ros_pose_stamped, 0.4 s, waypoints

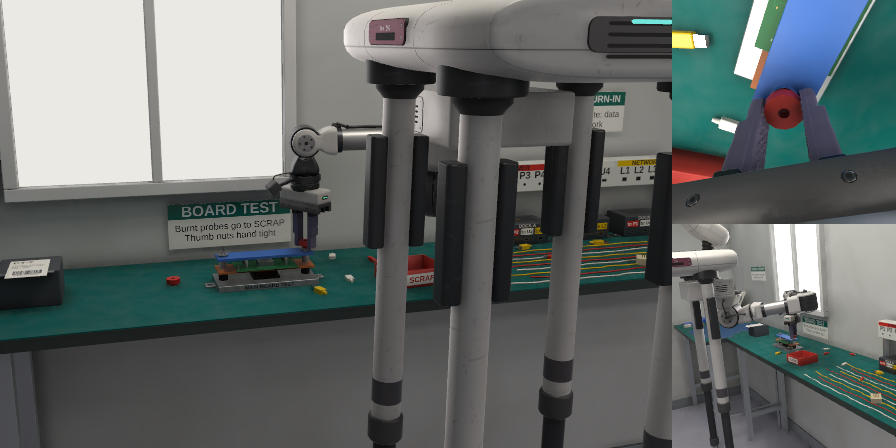R 639 163 87, 1 0 -100, 81 58 1, 27. Base. Camera -941 554 520, 93 -27 -23, -28 -96 1
pose: {position: {x: 0.6385, y: 0.1633, z: 0.0874}, orientation: {x: 0.458, y: 0.889, z: 0.001, w: 0.006}}
gripper: {position: 0.0268}
base: {forward: 0.0000, left: 0.0000, turn_left: 0.000}

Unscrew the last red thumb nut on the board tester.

pose: {position: {x: 0.6373, y: 0.1626, z: 0.0874}, orientation: {x: -0.003, y: 1.000, z: -0.002, w: 0.005}}
gripper: {position: 0.0000}
base: {forward: -0.0001, left: -0.0002, turn_left: 0.000}
